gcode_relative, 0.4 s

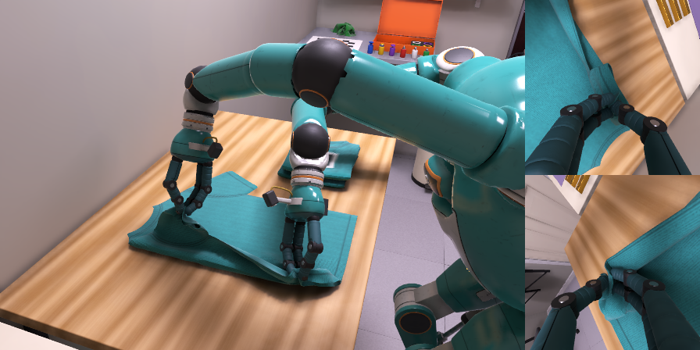R 412 220 40, -2 67 -74, 54 -61 -58, 1, tips 0 -12 146, 12 5 147, -12 6 147. L 646 135 90, 9 47 -88, 70 60 39, 0, tips 0 6 146, 12 -5 147, -12 -6 147. Base. Camera 403 811 572, 12 -86 -50, -99 -15 2

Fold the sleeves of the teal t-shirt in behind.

T1 G91 G1 X-0.2 Y0.2 Z0.8 A0.0 B0.0 C0.0 S0.0
